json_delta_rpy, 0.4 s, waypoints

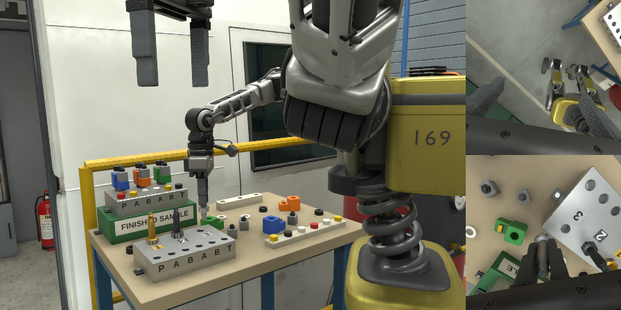R 422 -185 116, 0 0 -100, -29 96 0, 15. L 225 257 412, 0 0 -100, 0 -100 0, 110. Base. Camera 0 643 391, 37 -91 -17, -93 -37 -2

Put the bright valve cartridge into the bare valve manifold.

{"right": {"position": {"x": -9.3, "y": 42.4, "z": 1.7}, "rotation": {"roll": 0.3, "pitch": 0.2, "yaw": 17.5}, "grip": 0.00}, "left": {"position": {"x": 0.0, "y": 0.1, "z": 0.6}}}
